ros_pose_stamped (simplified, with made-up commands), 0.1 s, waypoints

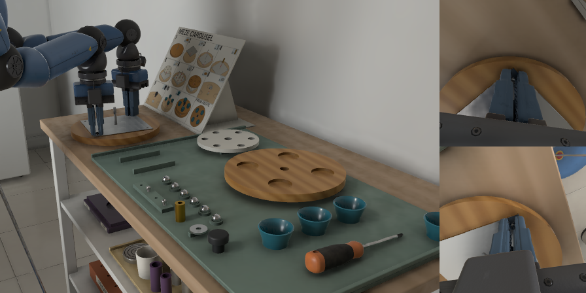R 356 132 37, -1 0 -100, -100 6 1, 8. L 475 283 36, 0 0 -100, 70 -71 0, 8. Base. Camera 235 -1126 429, 32 88 -34, 94 -34 0
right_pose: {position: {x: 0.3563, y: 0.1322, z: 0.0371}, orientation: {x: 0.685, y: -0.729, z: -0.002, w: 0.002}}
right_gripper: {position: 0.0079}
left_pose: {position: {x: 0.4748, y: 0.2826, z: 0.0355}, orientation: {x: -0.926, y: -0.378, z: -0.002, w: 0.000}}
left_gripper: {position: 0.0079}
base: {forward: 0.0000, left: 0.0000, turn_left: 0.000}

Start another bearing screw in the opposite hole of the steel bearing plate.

right_pose: {position: {x: 0.3569, y: 0.1319, z: 0.0359}, orientation: {x: 0.532, y: -0.847, z: 0.000, w: 0.001}}
right_gripper: {position: 0.0139}
left_pose: {position: {x: 0.4743, y: 0.2821, z: 0.0359}, orientation: {x: -0.980, y: -0.198, z: 0.001, w: 0.001}}
left_gripper: {position: 0.0129}
base: {forward: 0.0005, left: 0.0010, turn_left: 0.000}
